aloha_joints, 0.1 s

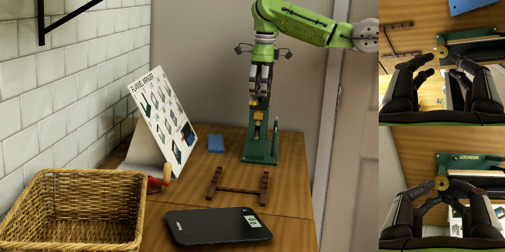R joints -8 28 57 24 128 136 44, 632 -120 1102, 1 0 -100, -5 100 0, 24, tips 17 -20 146, 18 20 146, -18 6 141, -18 -6 141. L joints -9 32 61 15 128 137 -141, 634 112 1134, 0 0 -100, -14 -99 0, 31, tips 19 24 146, 18 -23 147, -18 -23 146, -18 24 146. Torso joints 842. Base. Camera 581 1712 1442, 16 -95 -26, -98 -18 5
[-0.155, 0.553, 1.071, 0.254, 2.238, 2.392, -2.462, 0.25, 0.019, 0.024, 0.146, 0.018, -0.023, 0.147, -0.018, -0.023, 0.146, -0.018, 0.024, 0.146, -0.142, 0.482, 0.987, 0.411, 2.241, 2.379, 0.768, 0.19, 0.017, -0.020, 0.146, 0.018, 0.020, 0.146, -0.018, 0.006, 0.141, -0.018, -0.006, 0.141, 0.842, 0.000, 0.000, 0.000]

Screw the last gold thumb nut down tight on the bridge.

[-0.153, 0.587, 1.103, 0.209, 2.206, 2.437, -2.495, 0.21, 0.019, 0.023, 0.146, 0.018, -0.019, 0.146, -0.018, -0.019, 0.145, -0.018, 0.021, 0.146, -0.142, 0.484, 0.985, 0.411, 2.240, 2.380, 0.773, 0.20, 0.017, -0.021, 0.146, 0.018, 0.020, 0.146, -0.018, 0.006, 0.141, -0.018, -0.006, 0.141, 0.842, 0.000, 0.000, 0.001]
